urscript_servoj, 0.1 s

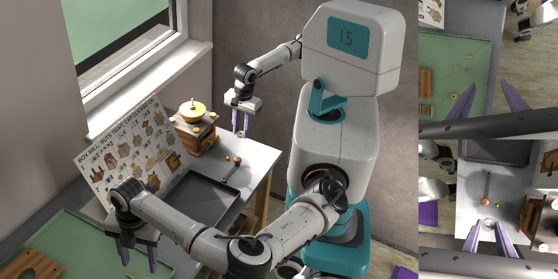R joints 81 74 -83 130 -93 90 -15, 341 -295 127, 0 0 -100, 94 -33 0, 33. L joints 124 62 -120 91 -75 90 -67, 470 400 227, 0 0 -100, -100 3 0, 64. Torso joints 377. Base. Camera 137 1009 1215, 18 -74 -65, -97 -24 0
servoj([1.4147, 1.2846, -1.4561, 2.2658, -1.6310, 1.5701, -0.2569]) # right
rq_move(190) # right
servoj([2.1568, 1.0811, -2.1017, 1.5807, -1.3056, 1.5693, -1.1714]) # left
rq_move(128) # left
set_torso([0.377])
set_base([0.000, 0.000, 0.0000])

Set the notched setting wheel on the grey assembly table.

servoj([1.2933, 1.2936, -1.5227, 2.3003, -1.7735, 1.4554, -0.2190]) # right
rq_move(210) # right
set_base([0.000, 0.000, 0.0002])
